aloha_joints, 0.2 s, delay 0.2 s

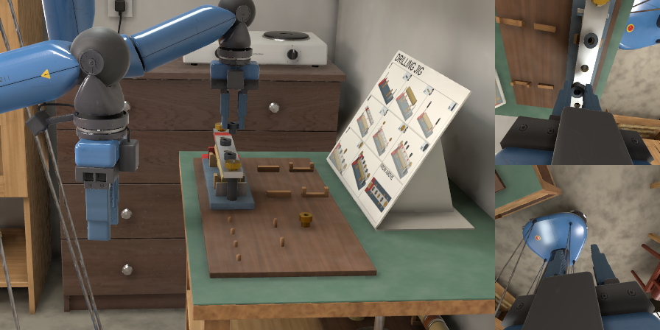R joints 5 -30 137 0 -107 -4, 244 -229 890, 0 0 -100, 0 -100 0, 46. L joints 23 -1 112 0 -112 -107, 394 348 882, 0 0 -100, -100 -10 0, 23. Torso joints 721. Base. Camera 445 -1202 1295, -1 95 -31, 100 2 4
[0.403, -0.013, 1.963, 0.005, -1.950, -1.874, 0.24, 0.080, -0.524, 2.400, -0.001, -1.876, -0.076, 0.49, 0.721, 0.000, 0.000, 0.000]

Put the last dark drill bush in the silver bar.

[0.600, 0.018, 1.871, -0.005, -1.890, -2.083, 0.00, 0.083, -0.525, 2.399, -0.001, -1.875, -0.079, 0.49, 0.721, 0.000, 0.000, 0.000]
